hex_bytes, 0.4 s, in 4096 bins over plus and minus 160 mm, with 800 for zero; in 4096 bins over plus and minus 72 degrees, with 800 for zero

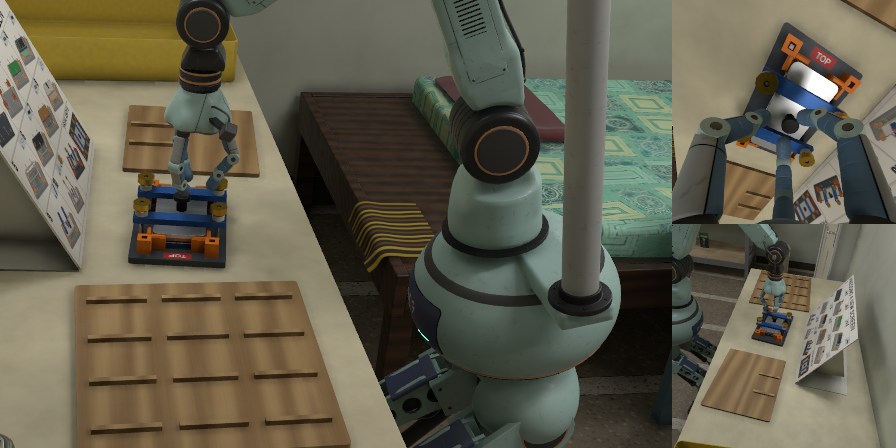R -131 742 1481, 0 100 0, -100 0 -6, 32, tips 0 -25 146, 21 13 147, -21 11 146. Base. Camera 837, 5 47 88, 99 -11 0

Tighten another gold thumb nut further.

6CB9797FF8067FC316C58800800800800800800800800800800800800
